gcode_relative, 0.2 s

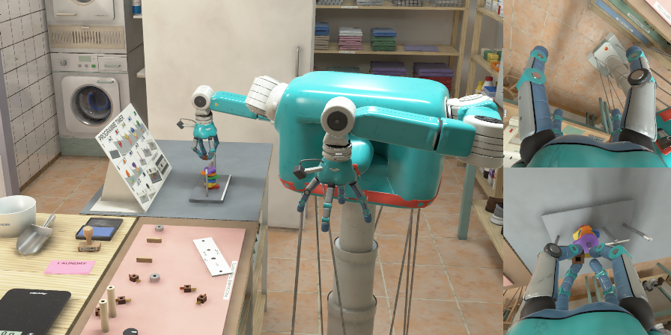R -280 -596 151, -14 -2 -99, -79 61 10, 20, tips 0 -19 122, 13 0 120, 0 14 121, -20 0 123. L 418 24 330, 0 0 -100, 0 -100 0, 126, tips 0 73 123, 73 0 123, 0 -73 123, -73 0 123. Base. Camera 1638 296 902, -87 -33 -35, -35 94 0

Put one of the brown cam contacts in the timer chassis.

T1 G91 G1 X-46.4 Y-6.3 Z-3.7 A-0.2 B-0.2 C4.6 S15.7
T2 G91 G1 X-0.3 Y0.0 Z0.1
